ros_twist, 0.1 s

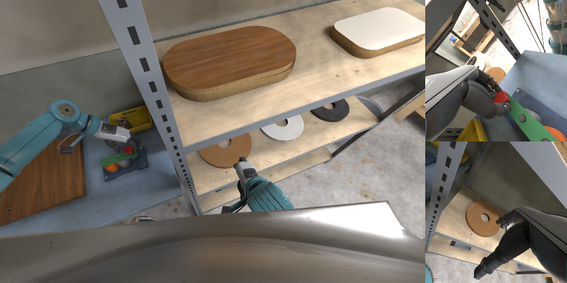R 262 -109 127, 0 0 -100, 100 0 0, 96, tips 15 -12 123, 21 106 124, 4 106 125. L 434 271 100, 1 0 -100, -2 100 0, 27, tips 22 -25 124, 22 -69 127, 3 -63 126. Base. Camera 93 -6 702, 49 -4 -87, -9 -100 0

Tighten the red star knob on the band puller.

right_twist: {linear: {x: 0.000, y: 0.000, z: 0.000}, angular: {x: 0.00, y: 0.00, z: 0.00}}
right_gripper: {position: 0.096}
right_thumb: {thumb_x: 0.000, thumb_y: 0.000, thumb_z: 0.000}
right_index: {index_x: 0.000, index_y: 0.000, index_z: 0.000}
right_middle: {middle_x: 0.000, middle_y: 0.000, middle_z: 0.000}
left_twist: {linear: {x: 0.005, y: -0.001, z: 0.002}, angular: {x: -0.01, y: -0.01, z: -0.04}}
left_gripper: {position: 0.030}
left_thumb: {thumb_x: 0.004, thumb_y: 0.014, thumb_z: 0.001}
left_index: {index_x: 0.000, index_y: -0.013, index_z: 0.007}
left_middle: {middle_x: 0.000, middle_y: 0.000, middle_z: 0.000}
cmd_vel: {linear: {x: 0.000, y: 0.000}, angular: {z: 0.00}}
